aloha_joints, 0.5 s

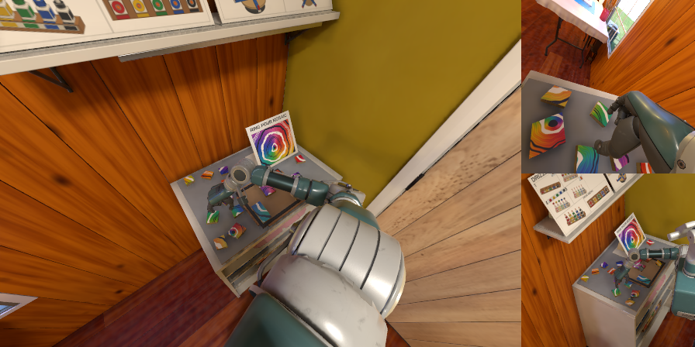R joints -3 50 -7 108 70 -62 -36, 438 -252 928, 1 1 -100, 66 76 2, 37, tips 15 11 124, 15 82 126, 7 43 74, -10 40 66, -22 39 60. Torso joints 839. Base. Head -53 49. Camera 99 -68 1557, 39 -52 -76, -80 -60 0
[-0.054, 0.870, -0.119, 1.883, 1.219, -1.074, -0.628, 0.38, 0.015, 0.011, 0.124, 0.015, 0.082, 0.126, 0.007, 0.043, 0.074, -0.010, 0.040, 0.066, -0.022, 0.039, 0.060, 0.839, 0.000, 0.000, 0.000, -0.924, 0.855]

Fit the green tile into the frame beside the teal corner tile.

[0.022, 0.747, -0.207, 1.861, 0.982, -1.044, -0.400, 0.38, 0.015, 0.011, 0.124, 0.015, 0.082, 0.126, 0.006, 0.043, 0.074, -0.010, 0.040, 0.066, -0.021, 0.039, 0.060, 0.839, 0.000, 0.000, 0.000, -0.923, 0.853]
